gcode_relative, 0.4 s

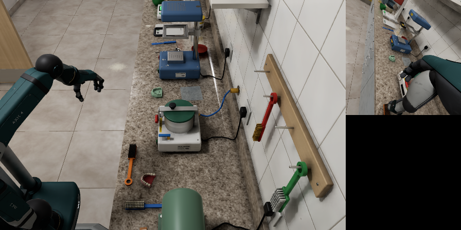R 253 349 366, -6 7 -100, 62 78 1, 59, tips 15 9 124, 21 83 126, 4 84 125. Camera 570 -407 1032, 0 69 -72, 100 -1 -1

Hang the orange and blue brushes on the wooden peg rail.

G91 G1 X58.6 Y-15.5 Z-88.6 A4.4 B4.8 C-16.2 S49.5
M100 (thumb) 0.0 7.5 0.1
M100 (index) 0.0 -5.0 -0.1
M100 (middle) 0.0 -1.7 0.0
